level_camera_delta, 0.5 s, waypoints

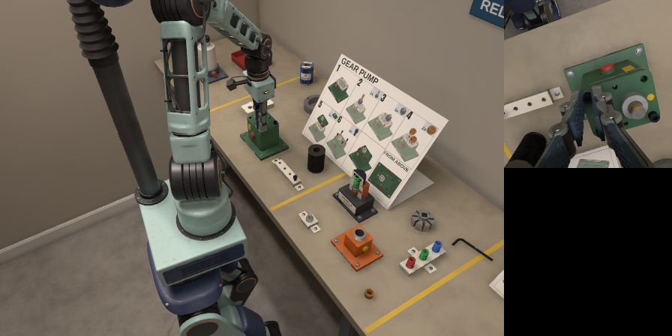R -24 825 1021, 0 100 1, -43 -1 90, 12. Base. Camera 1805, -5 71 71, 100 6 0

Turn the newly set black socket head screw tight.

R501500500499590500488 B499500500
